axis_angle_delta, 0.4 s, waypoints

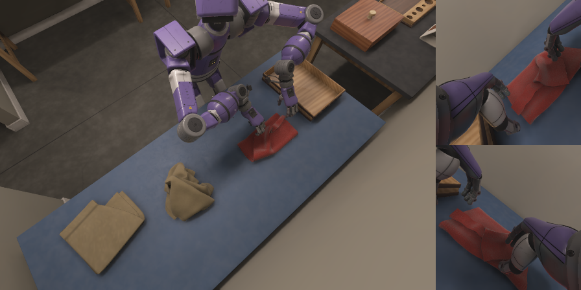R 416 -34 81, 13 1 -99, 99 10 13, 42, tips 15 19 124, 21 75 126, 4 76 125, -13 76 122. L 436 144 88, 0 1 -100, -97 24 0, 63, tips 15 -8 125, 21 -86 126, 4 -86 125, -13 -87 122. Base. Camera 698 -482 1059, -31 22 -92, 64 77 -3

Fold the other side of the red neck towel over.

right position: -0.1 2.4 -2.1; rotation: 0.14 -0.99 0.08 6.0; gripper: 4.0; thumb: 0.0 0.1 0.0; index: 0.0 -0.1 0.0; middle: 0.0 -0.1 0.0
left position: 0.8 -1.4 -2.0; rotation: -0.06 0.05 -1.00 6.0; gripper: 6.2; thumb: 0.0 -0.1 0.0; index: 0.0 0.2 0.0; middle: 0.0 0.0 0.0; ring: 0.0 0.0 0.0
base: 0.0 0.0 0.0
